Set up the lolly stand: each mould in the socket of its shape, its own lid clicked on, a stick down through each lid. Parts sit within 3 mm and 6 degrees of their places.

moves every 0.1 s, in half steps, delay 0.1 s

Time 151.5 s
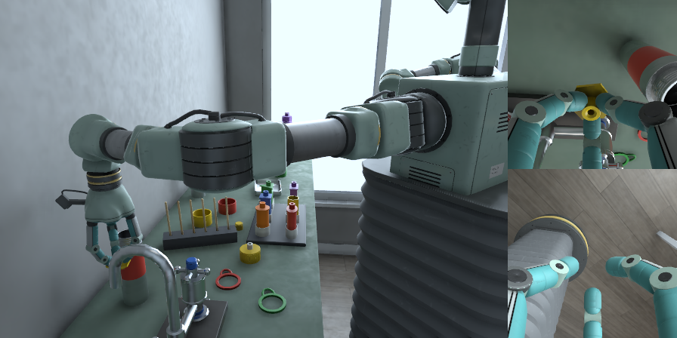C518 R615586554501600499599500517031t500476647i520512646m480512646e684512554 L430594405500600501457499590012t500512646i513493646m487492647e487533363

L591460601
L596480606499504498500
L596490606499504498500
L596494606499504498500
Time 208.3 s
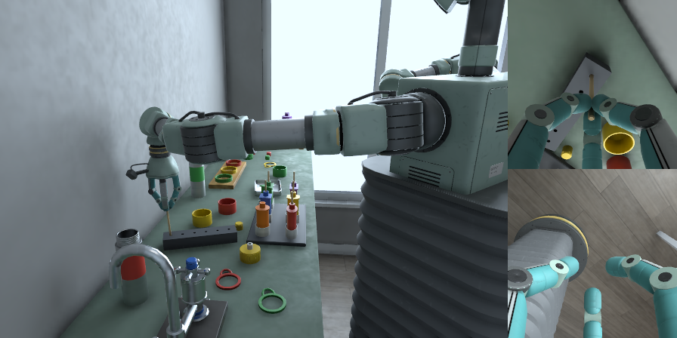C518 R615586554500600499599500517031t500476647i520512646m480512646e684512554 L433604485500600500404500529003t500508648i508495648m490494648e474542426

Lt500494496i492504494m508505495
Li493504495m507504495
L504496499t500495497
L506496498m507503496
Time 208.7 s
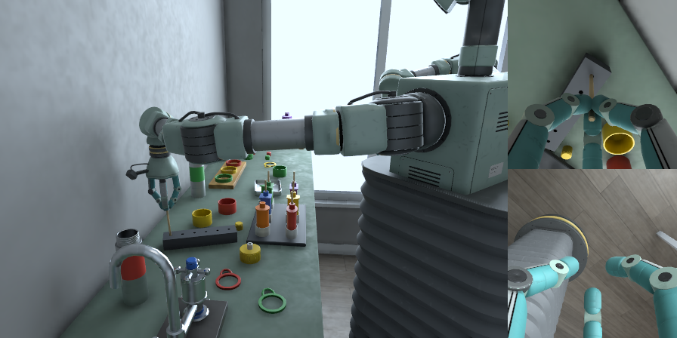C518 R615586554500600499599500517031t500476647i520512646m480512646e684512554 L433604485500600500404500529001t500507647i507496646m491495646e474542426

hold
hold
L504496499
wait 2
L504472499
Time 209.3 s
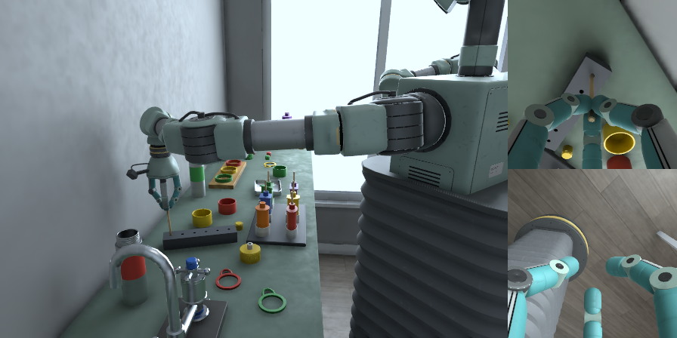C518 R615586554500600499599500517031t500476647i520512646m480512646e684512554 L434604485500600500404500529001t500507646i507496646m491494646e474542426

L508446500
L535424505500504500500e496472499
L567420510500508500500
L600428516500512500500
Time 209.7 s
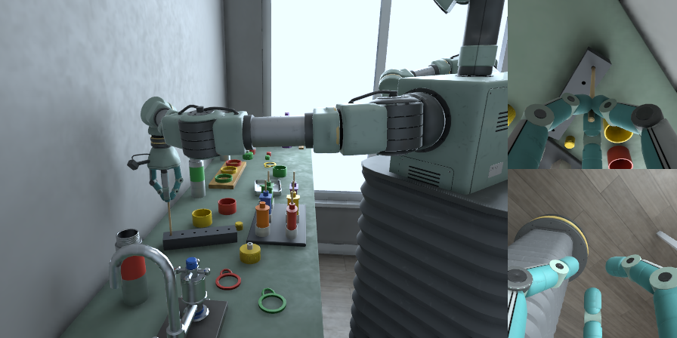C518 R615586554501600499599500517031t500476647i520512646m480512646e684512554 L436596485500600500405500530001t500507646i507496646m491494646e474539425

L621438518500514500500
L633448521498514499500
L637454522499514498500
L638456524499514498500
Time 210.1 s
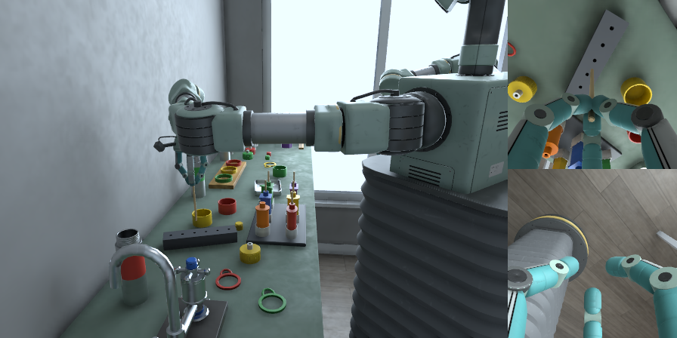C518 R615586554500600499599500517031t500476647i520512646m480512646e684512554 L456586489499600500407499538001t500507646i507496646m491494646e473536420

L638458524499514498500i493502496m506504496
L638456524499514498500
L638456524499514498500
L637460522499514498500
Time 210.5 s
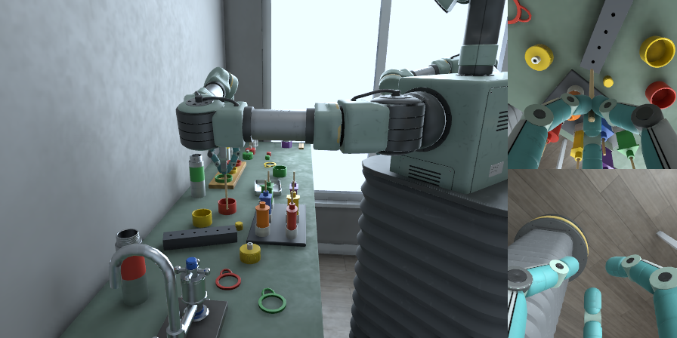C518 R615586554501600499599500517031t500476647i520512646m480512646e684512554 L479579493500600500411500545001t500507646i507495646m490495646e474534423

L630466520500514500500
L609478517500512500500
L580490513499508498500
L547498505499506498500
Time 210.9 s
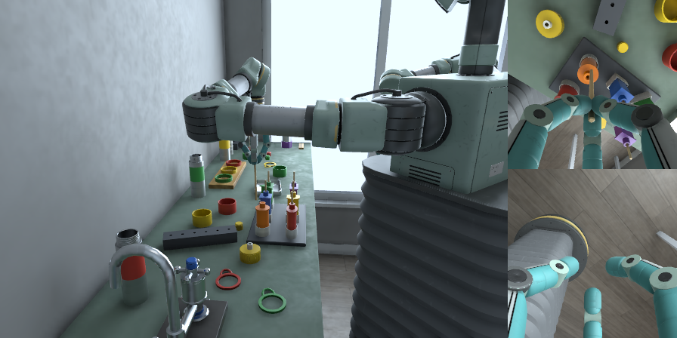C518 R615586554500600499599500517031t500476647i520512646m480512646e684512554 L500574496499600500414499552001t500507646i507495646m490495646e475532432

hold
L508500498
hold
hold
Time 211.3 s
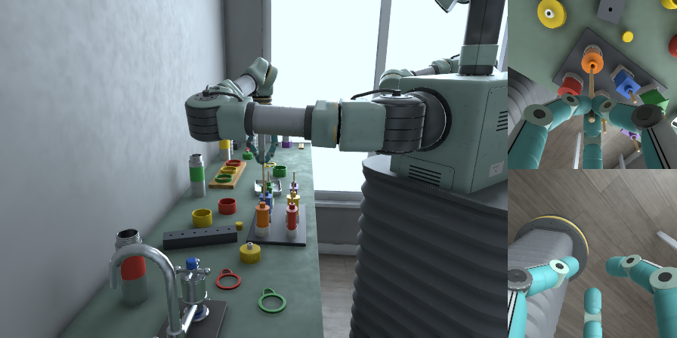C518 R615586554500600499599500517031t500476647i520512646m480512646e684512554 L504574497500600499415500553001t500507646i507495646m490495646e476532435

hold
hold
hold
L499498498
hold
hold
L499498498
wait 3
L501500496501500502500
L501506496500500506500t499495498i494504497m507503497
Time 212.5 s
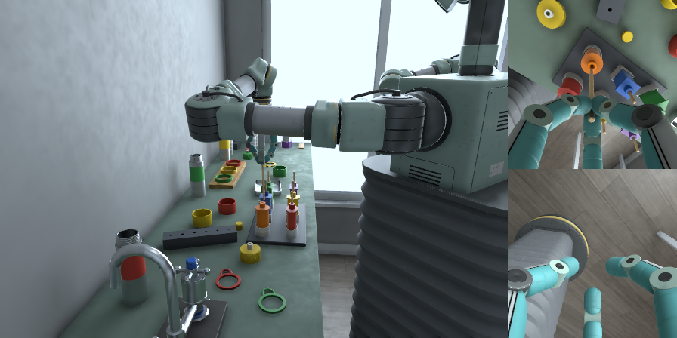C518 R615586554500600499599500517031t500476647i520512646m480512646e684512554 L503575497500600500415500553001t500507646i507495646m490495646e476532435

L501512496
L501518498
L501524498
L501532498
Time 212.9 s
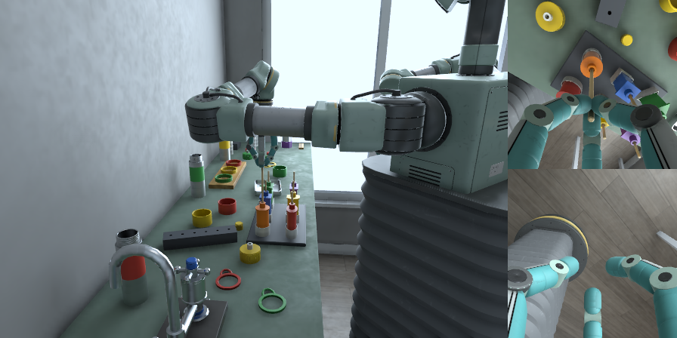C518 R615586554500600499599500517031t500476647i520512646m480512646e684512554 L503577497497600499415498553001t500507647i507495647m491494646e476533435

L501546498
L501558498
L501568498
L501572498
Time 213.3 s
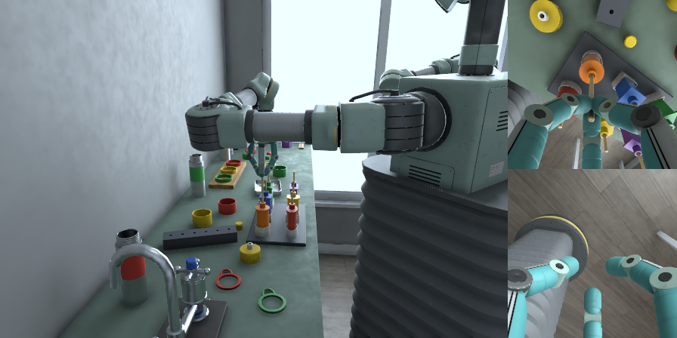C518 R615586554500600499599500517031t500476647i520512646m480512646e684512554 L503585497497600499416498553001t500507647i507495647m491494646e476537434

L501570498e503552495
L501564498e506552498
L501550498e503538495
L501536498t499496497i493503496m508504496e504528499
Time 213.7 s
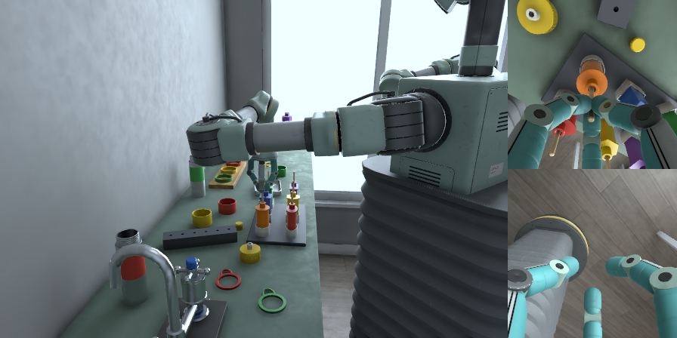C518 R615586554500600499599500517031t500476647i520512646m480512646e684512554 L503598497497600499416498553001t500507647i507495647m491494646e476546433

L501524498e502516499
L501516498
hold
Lt499496498m507504496
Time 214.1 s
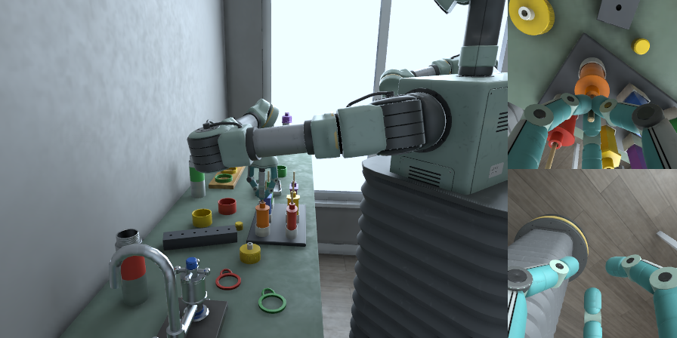C518 R615586554500600499599500517031t500476647i520512646m480512646e684512554 L503602497497600499415498553001t500507646i507496646m491494646e477549433

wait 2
L499500498
Lt499497499i495502498m505503498
L500500500t500499499i498501499m502501499
L500502500t500501500i501500500m499500500
Lt500502500i502499500m498499500
L499498498t500503500i503498500m497498500
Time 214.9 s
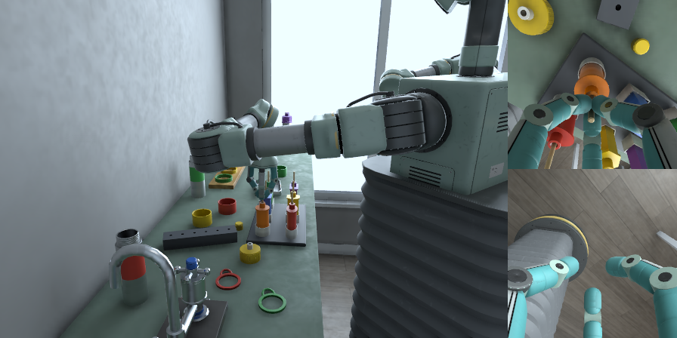C518 R615586554500600499599500517031t500476647i520512646m480512646e684512554 L503602497497600499415498553003t500508646i508495647m490494646e477549433

L501476498t500504500i504497500m496498500
L503450495t500507500i505497500m495497500
L512424484m498499500
L521412471t500505500i504498500m498499500
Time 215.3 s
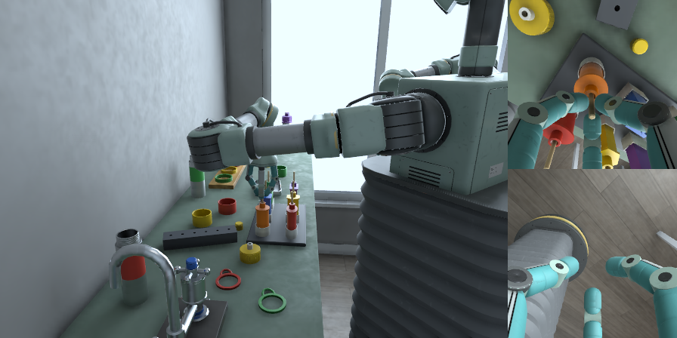C518 R615586554500600499599500517031t500476647i520512646m480512646e684512554 L503600497497600499416498553012t500512646i512493646m486492646e476548433

L533410453t500511500i510495500m492496500
L540418443t500519500i516491500m485491500
L539436446t500520500i517490500m483490500
L531454456
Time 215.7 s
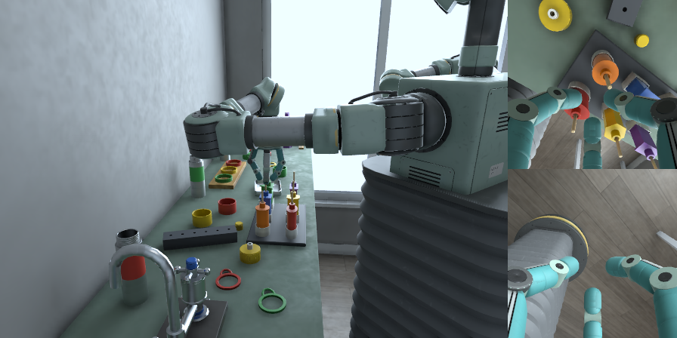C518 R615586554500600499599500517031t500476647i520512646m480512646e684512554 L508585491497600500416498553032t500525646i521488646m479488646e475540431

L520472474t500506500
hold
hold
hold
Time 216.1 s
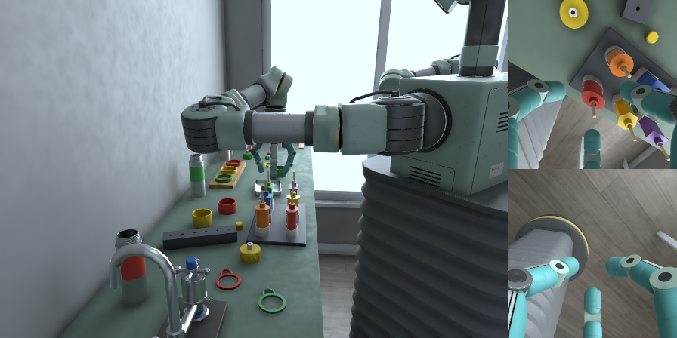C518 R615586554500600499599500517031t500476647i520512646m480512646e684512554 L511580485497600500415498553059t500538646i532481646m467481646e475537429

hold
hold
hold
hold
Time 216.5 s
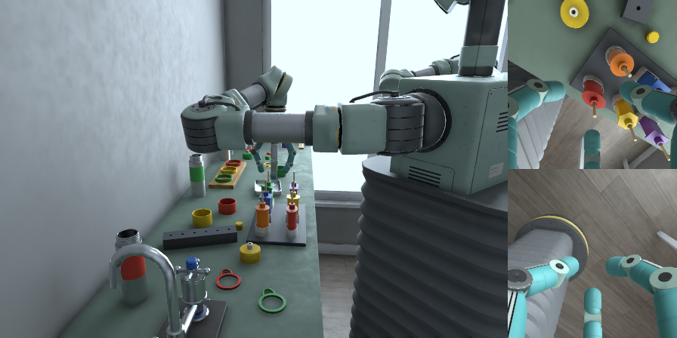C518 R615586554500600499599500517031t500476647i520512646m480512646e684512554 L512579485497600499415498553060t500538646i533481646m467481646e475537429

hold
hold
hold
hold
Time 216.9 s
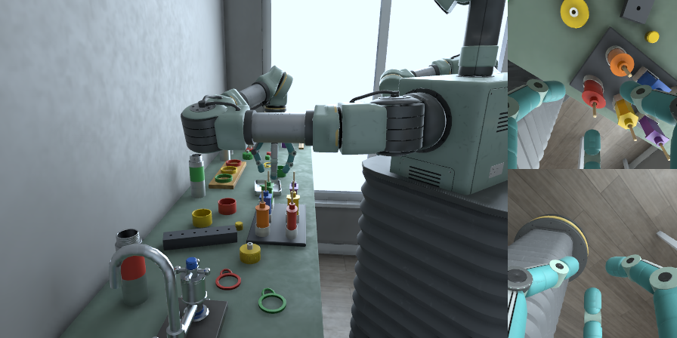C518 R615586554500600499599500517031t500476647i520512646m480512646e684512554 L512579485497600499415498553060t500538646i533481646m467481646e475537429

done
